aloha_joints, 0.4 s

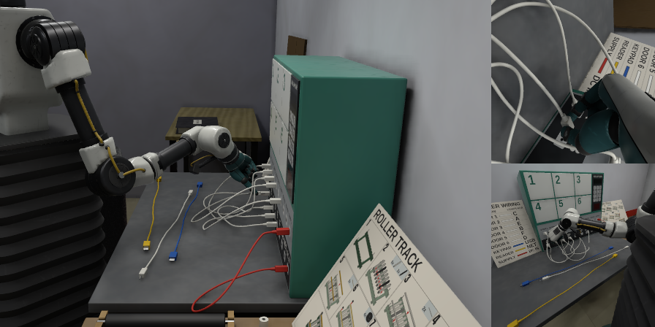R joints 5 17 100 12 -61 -59, 501 -372 891, 35 -58 -74, 69 69 -22, 0, tips 15 37 124, 16 59 126, 7 45 63, -10 43 56, -22 42 51. Torso joints 432. Base. Camera -534 -1291 1386, 70 65 -28, 68 -73 2
[0.091, 0.304, 1.748, 0.211, -1.064, -1.033, 0.00, 0.015, 0.037, 0.124, 0.016, 0.059, 0.126, 0.007, 0.045, 0.063, -0.010, 0.043, 0.056, -0.022, 0.042, 0.051, 0.432, 0.000, 0.000, 0.000]

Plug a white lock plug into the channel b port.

[0.037, 0.366, 1.723, 0.265, -0.982, -1.028, 0.00, 0.016, 0.046, 0.121, 0.018, 0.046, 0.122, 0.007, 0.045, 0.063, -0.010, 0.043, 0.056, -0.022, 0.042, 0.051, 0.432, 0.000, 0.000, 0.000]
